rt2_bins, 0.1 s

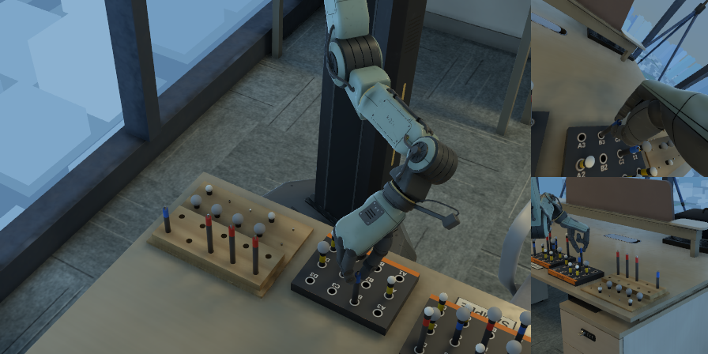R 428 502 108, 6 -2 -100, 96 -26 7, 0, tips 19 43 148, 22 69 150, 8 54 76, -14 52 67. Camera 1146 1079 1204, -47 -56 -68, -76 64 0

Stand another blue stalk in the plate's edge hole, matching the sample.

0 128 128 125 129 127 128 255 128 128 128 128 128 128 128 128 128 128 128 128
